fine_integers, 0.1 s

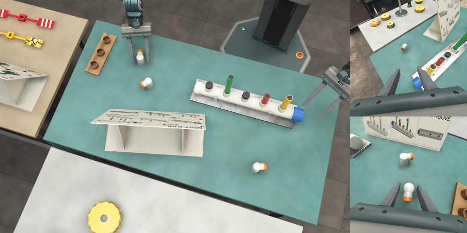R 671 -439 29, 49 32 -81, 55 -84 0, 57. L 604 314 211, 58 -20 -79, -33 -94 0, 59. Base. Camera 1235 141 1476, -26 -20 -94, -51 86 -4
67108,-43910,2938,-27104,-8084,-8779,5676,60394,31437,21136,28298,-4845,9809,5912,0,0,0

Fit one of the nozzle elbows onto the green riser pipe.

67107,-43947,2649,-27117,-8086,-8799,5676,60349,31457,21159,28297,-4847,9818,5912,1,6,2
